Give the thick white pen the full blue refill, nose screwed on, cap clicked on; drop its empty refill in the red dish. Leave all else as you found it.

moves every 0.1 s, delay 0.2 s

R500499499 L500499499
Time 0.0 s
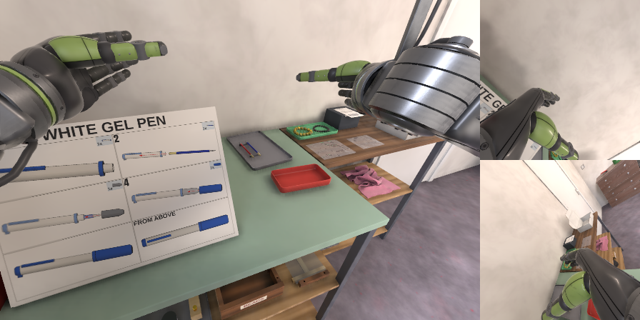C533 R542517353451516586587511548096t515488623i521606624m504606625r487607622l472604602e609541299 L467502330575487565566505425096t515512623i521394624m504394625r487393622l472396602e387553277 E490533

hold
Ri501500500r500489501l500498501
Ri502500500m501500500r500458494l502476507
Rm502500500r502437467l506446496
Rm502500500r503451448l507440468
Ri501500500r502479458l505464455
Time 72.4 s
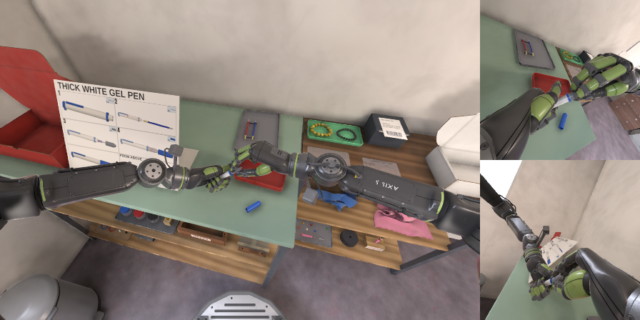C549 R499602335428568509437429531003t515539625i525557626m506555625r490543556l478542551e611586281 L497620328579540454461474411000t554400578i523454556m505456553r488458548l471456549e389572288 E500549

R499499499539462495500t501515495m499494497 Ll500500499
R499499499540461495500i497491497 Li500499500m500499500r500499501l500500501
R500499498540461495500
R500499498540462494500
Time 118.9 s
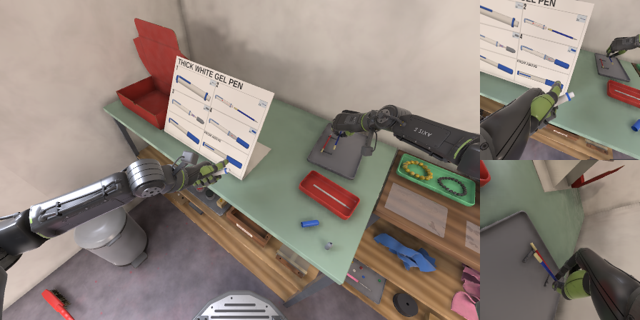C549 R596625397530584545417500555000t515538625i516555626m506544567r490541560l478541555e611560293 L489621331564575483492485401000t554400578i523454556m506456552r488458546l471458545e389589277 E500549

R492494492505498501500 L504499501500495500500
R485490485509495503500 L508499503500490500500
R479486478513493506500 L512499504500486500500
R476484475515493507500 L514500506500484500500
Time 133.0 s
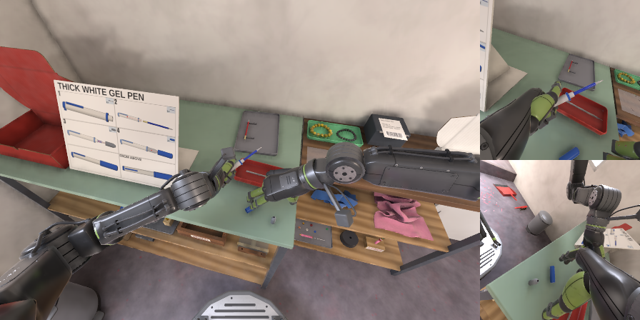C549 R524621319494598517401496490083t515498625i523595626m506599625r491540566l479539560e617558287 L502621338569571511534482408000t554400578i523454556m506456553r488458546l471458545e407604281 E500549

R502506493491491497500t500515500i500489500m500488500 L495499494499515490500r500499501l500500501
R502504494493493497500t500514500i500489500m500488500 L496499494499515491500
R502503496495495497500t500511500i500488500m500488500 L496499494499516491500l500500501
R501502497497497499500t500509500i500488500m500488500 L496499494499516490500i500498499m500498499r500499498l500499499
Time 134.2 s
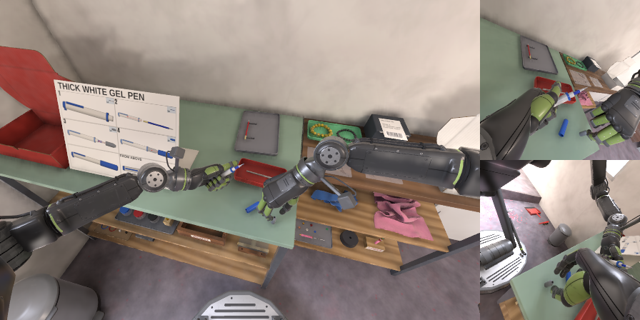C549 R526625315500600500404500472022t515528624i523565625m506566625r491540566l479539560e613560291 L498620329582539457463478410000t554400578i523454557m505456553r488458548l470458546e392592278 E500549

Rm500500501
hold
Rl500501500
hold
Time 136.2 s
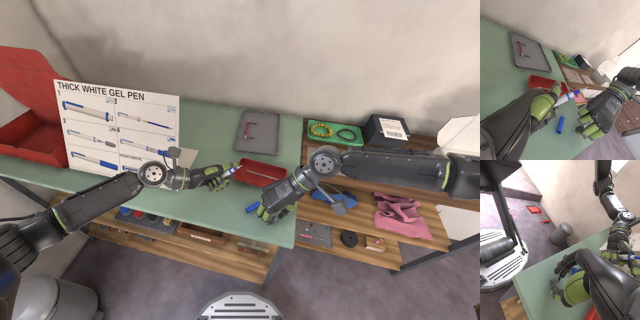C549 R526633315500600500404500472022t515528624i523565625m506565626r490541566l479539560e612563292 L498620329581535453458479412000t554400578i523454556m505456552r487458546l471458545e393593278 E500549

hold
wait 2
Rt500504500i500496500m500494499
R500500500
Rt500504500i500495500m500495500
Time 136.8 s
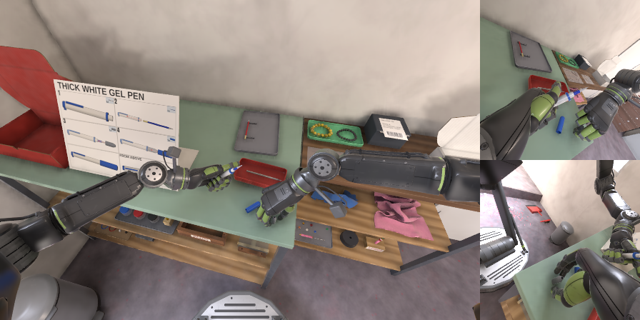C549 R526635315500600500404500472022t515528624i523565625m506565626r490541566l479539560e611563292 L498620329581535453458479412000t554400578i523454556m505456552r487458546l471458545e393593278 E500549

R499499499t500503500i500495500m500496500
Rt500503500i500495500m500496500
Rt500503500i500495500m500495500
Rt500504500i500495500m500496500
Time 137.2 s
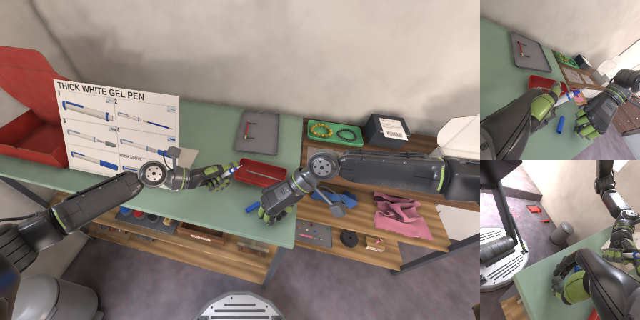C549 R525635315500600500404500472010t515533624i524559625m506558625r490541566l479539560e611564293 L498620329581535453458479412000t554400578i523454556m505456552r487458546l471458545e393593278 E500549

Rt500499500i500494500m500495500
Rt500503499i500498499m500499499
Rt501509497i499498498m500498498r500500498l500500498
Rt501515495i499497497m499497497r500500497
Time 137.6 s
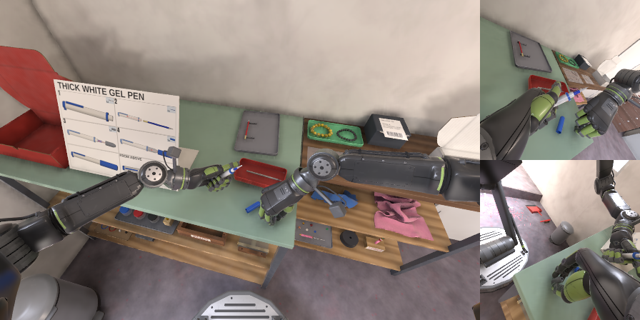C549 R525635315500600500404500472006t515533625i524554626m506554626r490541566l479539560e611564293 L498620329581535453458479412000t554400578i523454556m505456552r487458546l471458545e393593278 E500549

Rt501513496m499496498l501500497
Ri498494498m500494498r499500497
Rt501510497r499500497l501501498
Ri498493498m500494497r500500497l500500498
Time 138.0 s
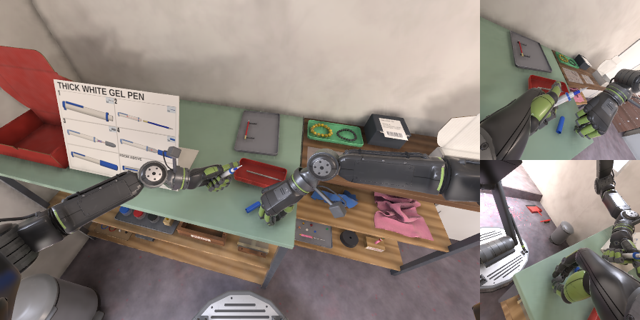C549 R525635315500600500404500472003t515537623i524556625m506555625r491540563l479539557e611564293 L498620329581535453458479412000t554400578i523454556m505456552r487458546l471458545e393593278 E500549

Rr500500497l500500498
hold
Rr500501497l500501498
R500495499
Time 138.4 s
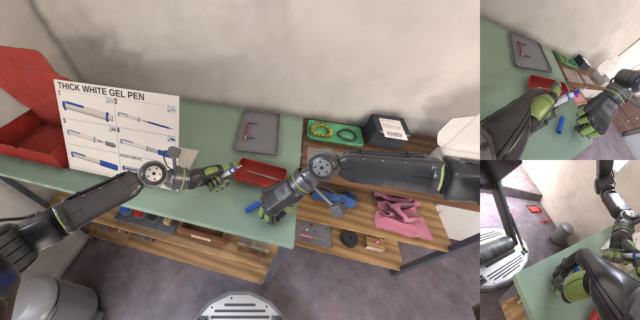C549 R525635315500600500404500472004t516536624i524555625m506554625r490540559l479540554e611564293 L498620329581535453458479412000t554400578i523454556m505456552r487458546l471458545e393593278 E500549

R500488499
R499482500502497501500t500511497r500501499l500501498
R498480502504492502500
R496481503505488502500
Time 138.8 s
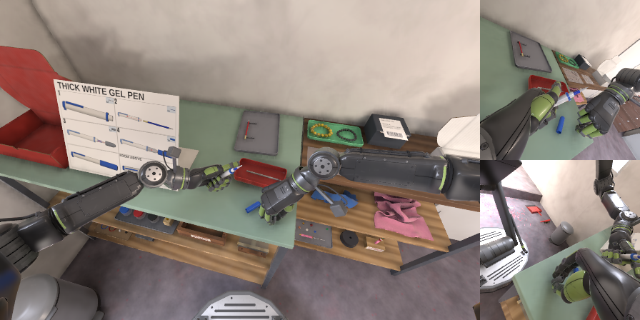C549 R525632315500600500404500472004t516536624i524555625m506554625r490541557l478541552e612562292 L498620329581535453458479412000t554400578i523454556m505456552r487458546l471458545e393593278 E500549

R495485504506485503500t500511496i499494498m499495498r499501499
R494487505507484504500 L500499499
R495487505507483504500
R495487504507483503500e493496507
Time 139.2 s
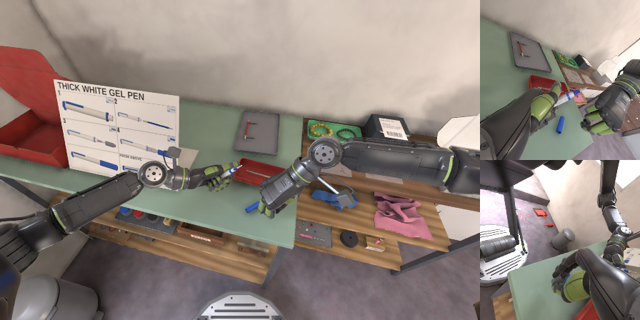C549 R524625317495600508411500454003t515536624i524555625m506554625r490542556l478542551e611561294 L498620329581535453458479412000t554400578i523454556m505456552r487458546l471458545e393593278 E500549

R494487504507483504500e493495507
R495487505508484504500
R495488504507484504500
R495488504507483503500
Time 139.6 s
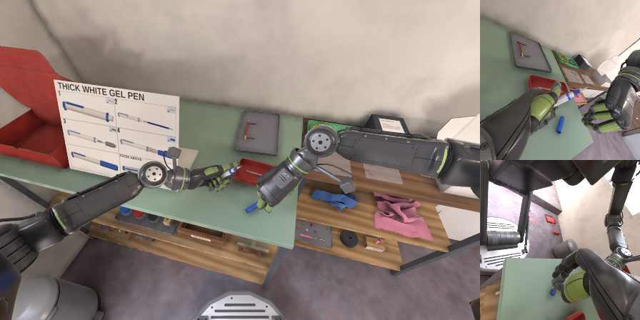C549 R521620320486598516425501433003t515537624i524555625m506554625r490543556l478542551e608560296 L498620329581535453458479412000t554400578i523454556m505456552r487458546l471458545e393593278 E500549

R495488505507483503500
R495487505508484504500
R495487505508484504500
R495487505507483504500
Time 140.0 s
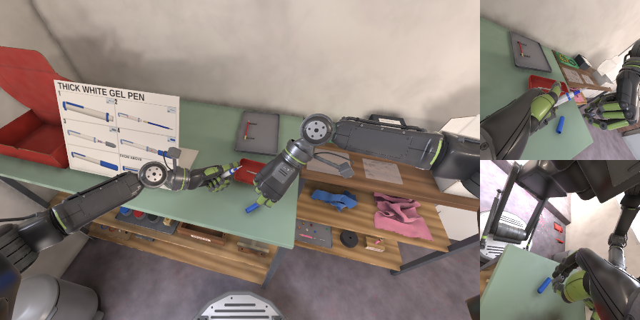C549 R518615322476595522444506417003t515537624i524555625m506554625r490543556l478542551e605559299 L498620329581535453458479412000t554400578i523454556m505456552r487458546l471458545e393593278 E500549

R495488505507483503500
R495488505507484503500e492493507
R495487505507484504500
R495487505507483504500
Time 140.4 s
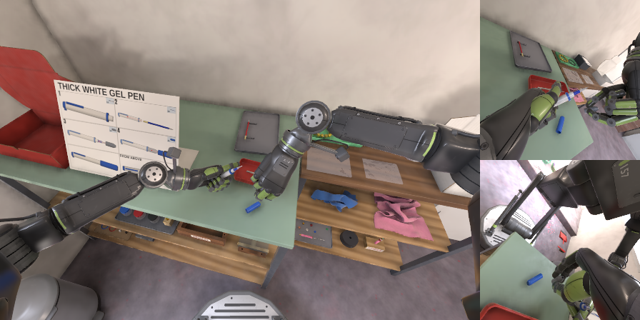C549 R516609325465590525466513407003t515537624i524555625m506554625r490543556l478542551e602558301 L498620328581535453458479412000t554400578i523454556m505456552r487458546l471458545e393593278 E500549

R495487505508483504500
R495488506508484503500
R496488506507484503500
R495488506507483504500
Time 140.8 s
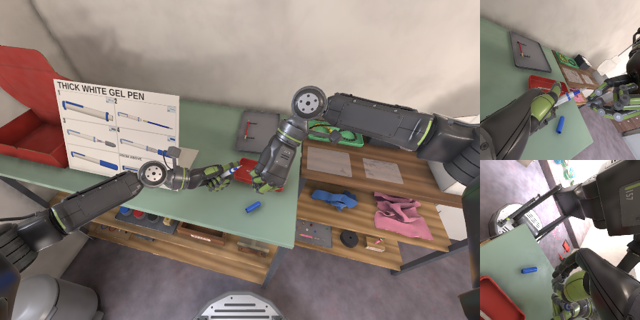C549 R513603327453585525489522403003t515537624i524555625m506554625r490543556l478542551e599556304 L498620328581535453458479412000t554400578i523454556m505456552r487458546l471458545e393593278 E500549

R495488505508483504500
R495488505508484503500
R495487506507484503500e490492506
R495488506507484504500
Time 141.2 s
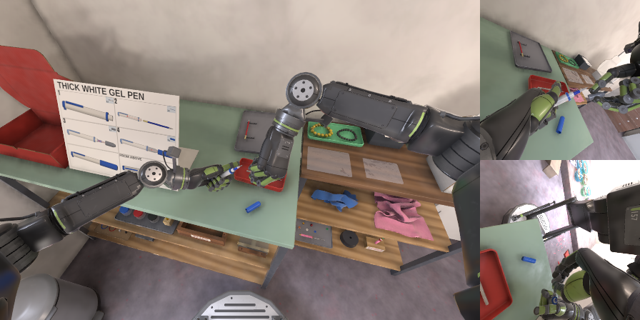C549 R510598330443580521512533406003t515537624i524555625m506554625r490543556l478542551e595555306 L498620328581535453458479412000t554400578i523454556m505456552r487458546l471458545e393593278 E500549

R495488505507485504500
R496490504506487503500
R497492503505490502500t500510497i498493497
R499495502503493501500
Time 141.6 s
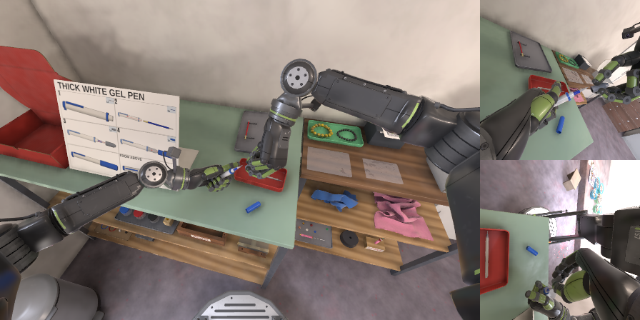C549 R508594333435575514531543415003t515537624i524555625m506554625r490543556l478542551e592553308 L498620328581535453458479412000t554400578i523454556m505456552r487458546l471458545e393593278 E500549

R500497501
hold
hold
R499502500498498501500
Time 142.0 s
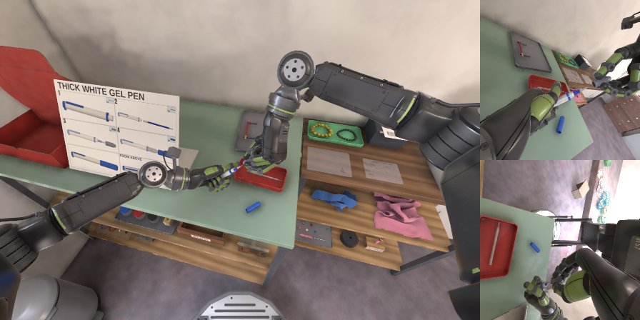C549 R507592334433573511537546420003t515536624i523555625m506554625r490543556l478542551e590553309 L498620328581535453458479412000t554400578i523454556m505456552r487458546l471458545e393593278 E500549

R497505501497497501500
R495507501497497501500
R494508501497498500500
R493508501
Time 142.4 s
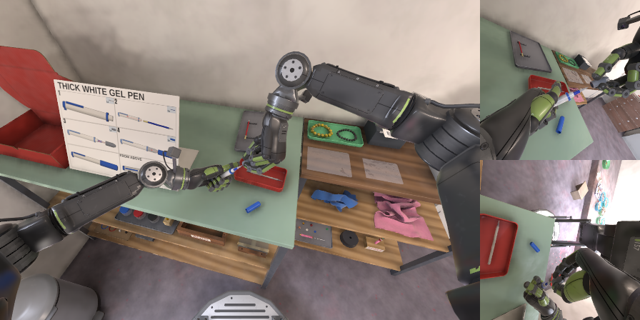C549 R506593334432573507539544419003t515536624i523555625m506554625r490543556l478542551e588554310 L498620328581535453458479412000t554400578i523454556m505456552r487458546l471458545e393593278 E500549

R492508500500499500500
R492509500
R492508500
R495504500
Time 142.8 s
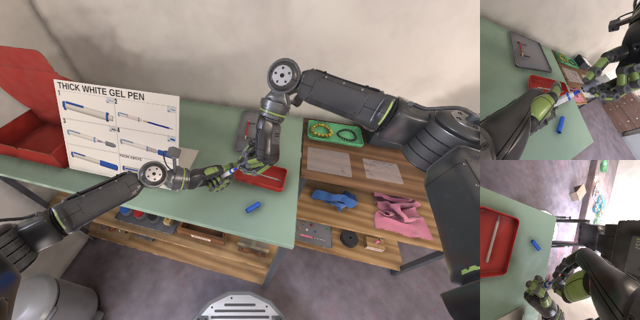C549 R503597334432573504541543419003t515536624i523555625m505554625r490543556l478542551e584557311 L498620328581535453458479412000t554400578i523454556m505456552r487458546l471458545e393593278 E500549

hold
hold
hold
R501499499
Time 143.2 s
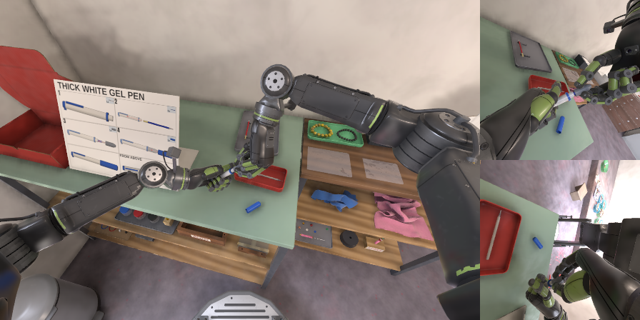C549 R501599335432573504541543419003t515536624i523555625m505554625r490543556l478542551e583557311 L498620328581535453458479412000t554400578i523454556m505456552r487458546l471458545e393593278 E500549

hold
hold
R501499499
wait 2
R501501498501501502500e505499498
R501502498501501504500
R501501499501501504500
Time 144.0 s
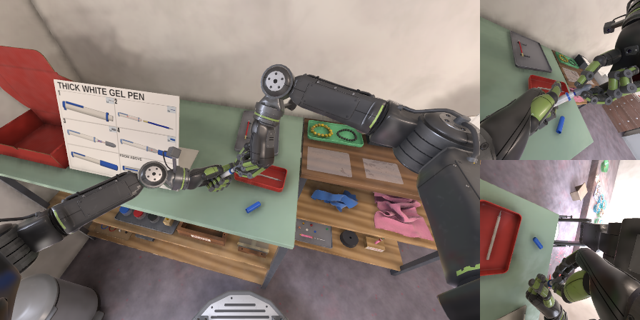C549 R501599335432573505540543419003t515536624i523555625m505554625r490543556l478542551e584557311 L498620328581535453458479412000t554400578i523454556m505456552r487458546l471458545e393593277 E500549

R501501499501500503500
R500501499
R500500499500500501500
R500500499500500502500
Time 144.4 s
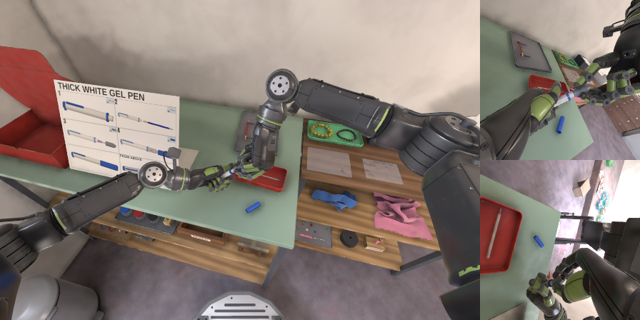C549 R501601335428569506538546420003t515536624i523555625m505554625r490543556l478542551e586559310 L498620328581535453458479412000t554400578i523454556m505456552r487458546l471458545e393593277 E500549

R500500499501500503500
R500499499501500503500
hold
R500499499500500501500
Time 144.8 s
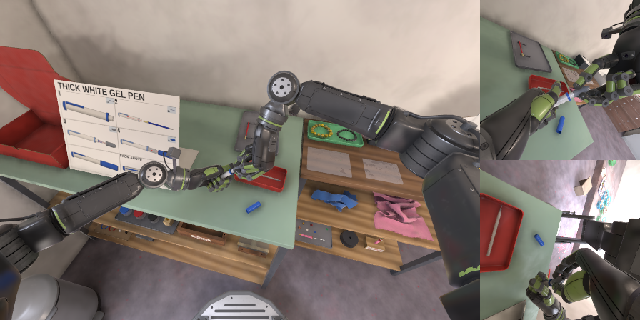C549 R501601335426567507536548420003t515536624i523555625m505554625r490543556l478542551e587560309 L498620328581535453458479412000t554400578i523454556m505456552r487458546l471458545e393593277 E500549

hold
R500499499500500498500
R499499499499500495500
R498499499499500493500
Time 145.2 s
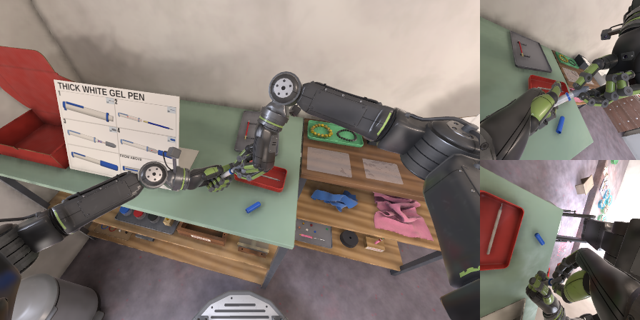C549 R500601335426567507536548420003t515536624i523555625m505554625r490543556l478542551e587560310 L498620328581535453458479412000t554400578i523454556m505456552r487458546l471458545e393593277 E500549

R498499499499500493500
hold
hold
hold
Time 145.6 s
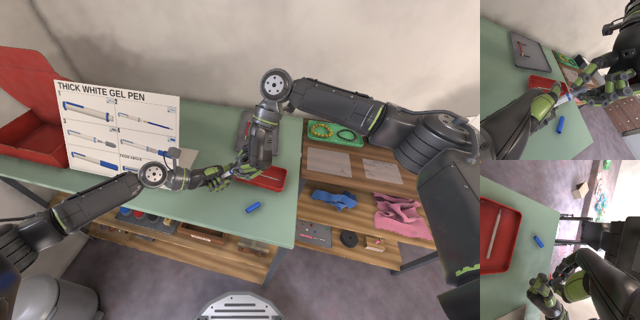C549 R500601335432573505540543419003t515536624i523555625m505554625r490543556l478542551e583558311 L498620328581535453458479412000t554400578i523454556m505456552r487458546l471458545e393593277 E500549

hold
Re497511500
Re495522499
Re494526498
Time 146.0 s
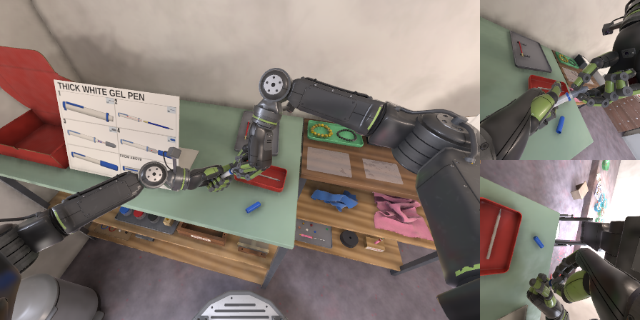C549 R500601335432573506540544419003t515536624i523555625m505554625r490543556l478542551e583559311 L498620328581535453458479412000t554400578i523454556m505456552r487458546l471458545e393593278 E500549

Re493526497
Re490526497
Re487526497
Re487525496
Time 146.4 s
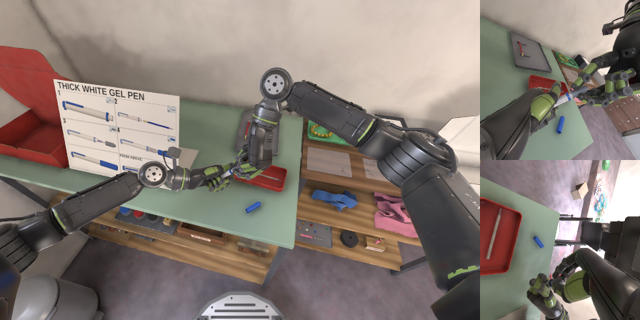C549 R500601335431573505540544419003t515536624i523555625m505554625r490543556l478542551e580570310 L498620328581535453458479412000t554400578i523454556m505456552r487458546l471458545e393593278 E500549

R500500499e489518497
R500501499
hold
R500500499
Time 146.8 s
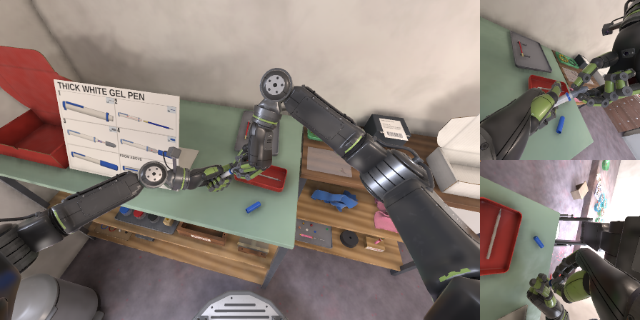C549 R500601335431573505540544419003t515536624i523555625m505554625r490543556l478542551e576578309 L498620328581535453458479412000t554400578i523454556m505456552r487458546l471458545e393593277 E500549

R500499499501502500500
R500498499503504500500
R500498499492515502500
R500499499476530504500
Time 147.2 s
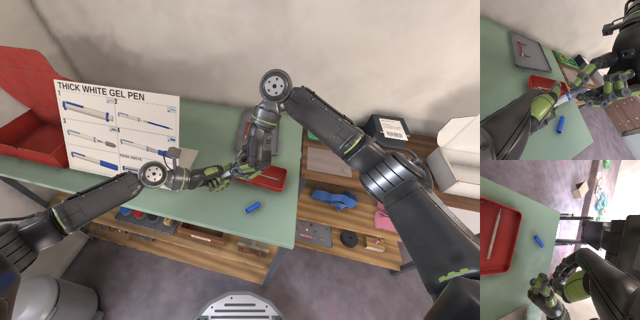C549 R499601335432573509538545419003t515536624i523555625m505554625r490543556l478542551e577578308 L498620328581535453458479412000t554400578i523454556m505456552r487458546l471458545e393593277 E500549

R501500500465538506500
R502500500462540506500
R502500499462541506500e518524480
R501500498462541506500 Li500499500m500499501r501499502l500500501
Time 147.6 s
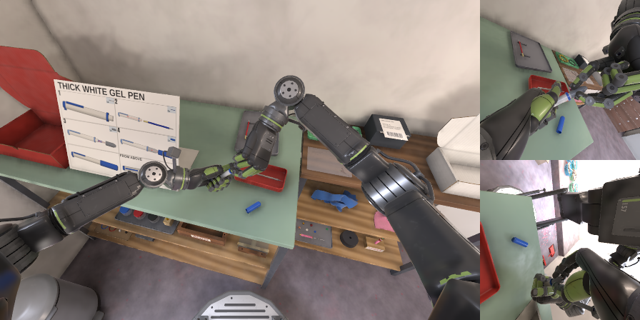C549 R499601335432573511489504401003t514536624i523554625m505554625r490543556l478542551e580586304 L498620328581535453458479412000t554400578i523454556m505456552r487458546l471458545e393593277 E500549

R501500499463541507500 Lm500499500
R501500499463541507500e526525467 Lr500499501
R501500499463541507500 Lm500499500r500499501l500500501
R501500499463541507500
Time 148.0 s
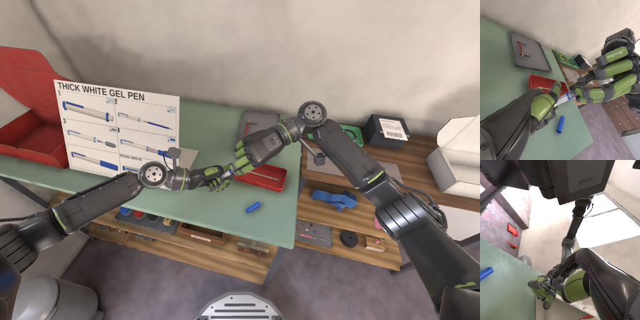C549 R499601335432573511438452438003t514536624i523554625m505554625r490543556l478542551e590597292 L498620328581535453458479412000t554400578i523454557m505456553r488458548l471458546e393593277 E500549

R501500498466537506500
R500500498470533505500e526499476 Li500498498m500498499r500498497l500499497
R500500499473530505500
R500499499477526504500
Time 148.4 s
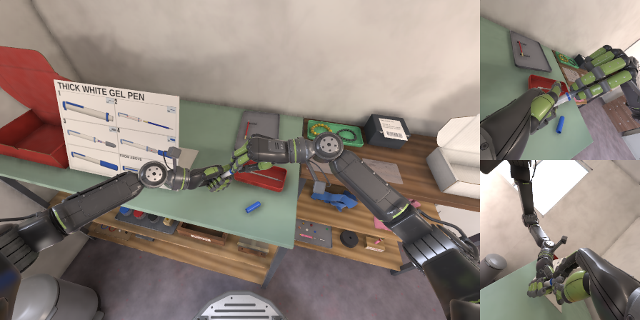C549 R499601335432573511428432508003t514536624i523554625m505554625r490543556l478542551e601601279 L498620329581535453458479412000t554400578i523454557m505456553r488458549l471458546e393593278 E500549

R500499498481521504500
R500499498483519504500e505501493
R499499498482518503500
R498499498479521503500e480530485
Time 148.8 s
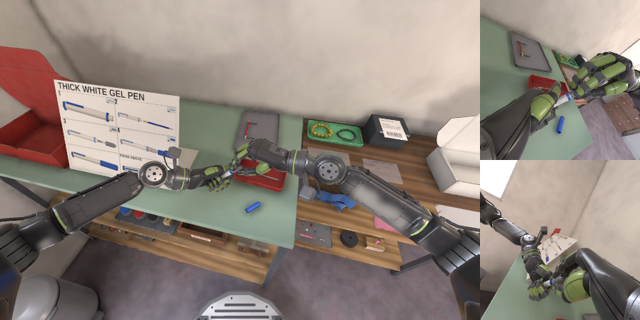C549 R499601335432572511442437551003t514536624i523554625m505554625r490543556l478542551e607598275 L498620329581535453458479412000t554400578i523454556m505456552r488458547l471458544e393593278 E500549

R499499499476526504500
R500500499472531504500 Lr499499499
R500500499468535504500 Li500499500m500499501r500499501l500500502
R500499500464539505500
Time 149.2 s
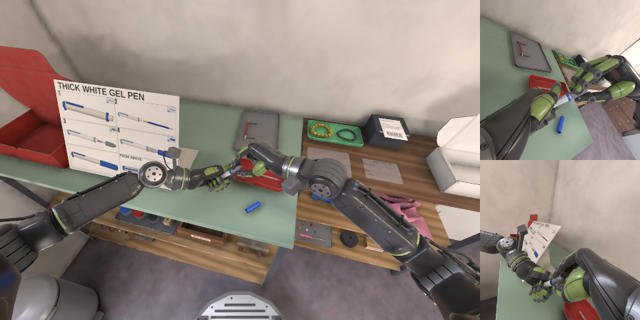C549 R499601335431572510470459586003t514536624i523554625m505554625r490543556l478542551e595612269 L498620329581535453458479412000t554400578i523454556m505456552r488458547l471458544e393593278 E500549

R500499500462541506500 Lm500498500r500499499l500499499
R499499499461541506500e449498534
R499499499461541506500e468479548
R499498499462540505500e480467553
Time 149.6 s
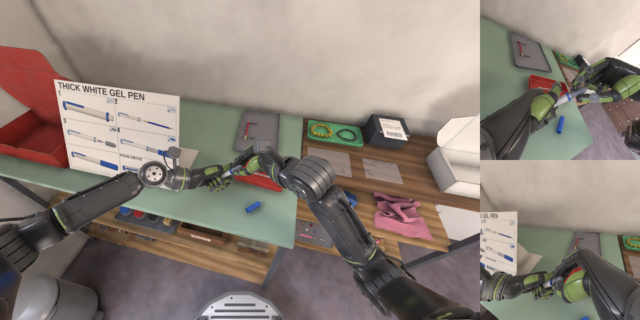C549 R499601335431571511527512595003t514536624i523554625m505554625r490543556l478542551e572618275 L498620329581535453458479412000t554400578i523454556m505456553r488458547l471458545e393593278 E500549

R499498499466534504500e501453555
R500498499471528503500e518445551
R502499499473527503500e518447540 Li500499500m500499501r500499502l500500501
R502499499470531504500e509452531
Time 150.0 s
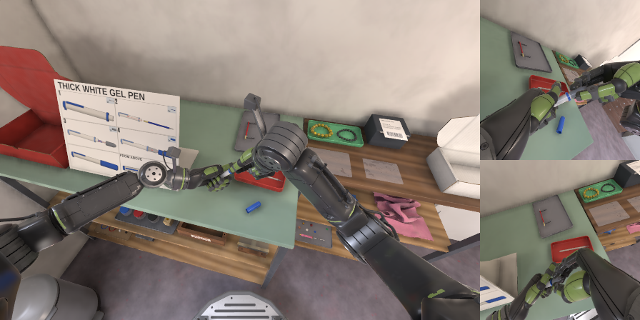C549 R499601335431572512565554554003t514536624i523554625m505554625r490543556l478542551e571601296 L498620329581535453458479412000t554400578i523454556m505456552r488458547l471458544e393593278 E500549

R501498499466535505500e501462523 Li500498499m500498500r500498498l500499499
R501498499474525504500t501511496i499495498m500494497e498478513 Li500499500m500499500r500499499l500499500
R500498499488510502500 Lr500499501l500500501
Rt501510497i499496499m501495497 Lr500499501
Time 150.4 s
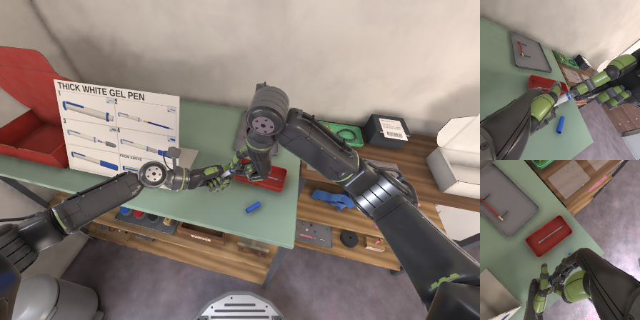C549 R499601335432572512573569496003t514536624i523554625m505554625r490543556l478542551e573586306 L498620329581535453458479412000t554400578i523454556m505456553r488458547l471458545e393593278 E500549

Rt501507498i499497499m501497498 Li500499500m500499501r500500501l500500501
Rt501506498i499497499 Li500499499m500498499r500499497l500499497
R501499499t500503499i500498499m499498499 Li500499500m500499501r500499501l500500501
R502498499t500499500i500500499m499500500e505494502
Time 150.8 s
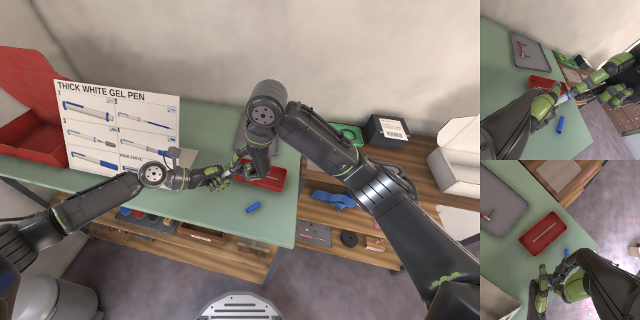C549 R499601335432572511572569493004t515536624i524555625m507555625r490543556l478542551e573586306 L498620329581535453458479412000t554400578i523454557m505456553r488458548l471458546e393593278 E500549

Rt500497500i500502500m499502500e505493502 L501499499i500499499m500498499r499499498l500499498
R502498499501499500500t500496500i500505500m500505500
R500498499513486498500t500495500i500508500m500509500r500500503l500499503e516484503
R500499499528471496500t500497500m501508500r500499504e529477501
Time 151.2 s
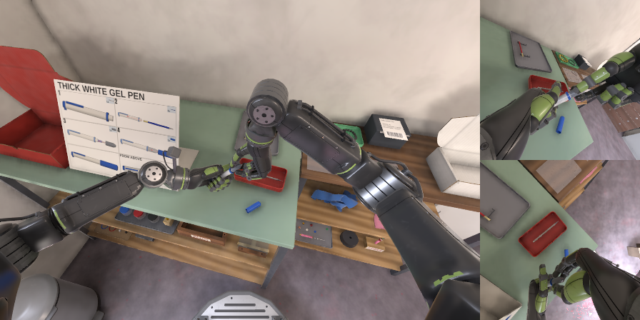C549 R499601335432572511572569494010t514533624i524558625m505557625r490543556l478542551e574584307 L498620328581535453458479412000t554400578i523454556m505456553r487458547l471458545e393593278 E500549

R502499498536462494500m501504500r500498507l501498506
R502498497538459494500t501500500
R501499498538460494500r500501503l500500503
R501499499538460494500i500500501r500500502l500500502
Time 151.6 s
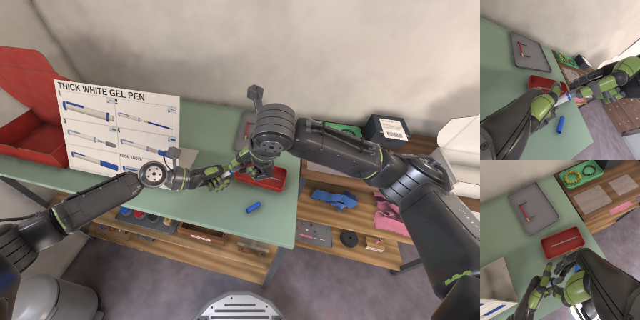C549 R499601335432572511563550559020t514530624i524564625m507564625r490541563l478539557e587578305 L498620328581535453458479412000t554400578i523454556m505456552r487458547l471458544e393593278 E500549

R501499499538460494500r500500502
R502499499538460494500r500499502
R502500498538460494500l501500501
R501500498538459495500
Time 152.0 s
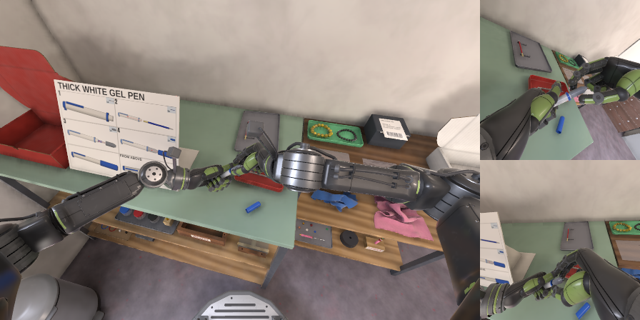C549 R499601335432573511515499599020t515530624i524564626m507564625r490541565l478539559e604578295 L498620329581535453458479412000t554400578i523454556m505456552r487458547l471458544e393593278 E500549

R501500499538459495500e525486481
R501500500538460495500
R501500501538460495500
R501499501538460495500
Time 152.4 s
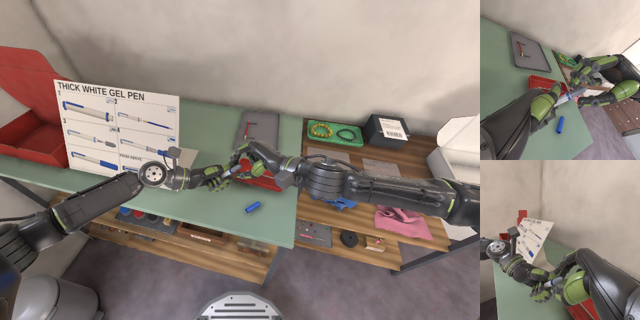C549 R499601335432573511457449574020t515530624i524564626m507564625r490540566l479539559e614572287 L498620329581535453458479412000t554400578i523454556m505456552r487458547l471458544e393593278 E500549

R501499501538460494500e490484516
R500499500538460494500
R500500500537459493500
R500499501537459494500
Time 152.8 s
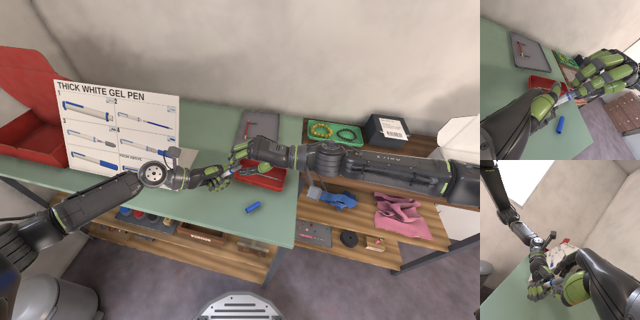C549 R499601335432572512427431500020t515530624i524564626m507564625r490540566l479539559e611565292 L498620329581535453458479412000t554400578i523454556m505456552r487458547l471458544e393593278 E500549

R500499501537460494500
R499498500537460494500
R499497500538460494500
R498497501538460494500
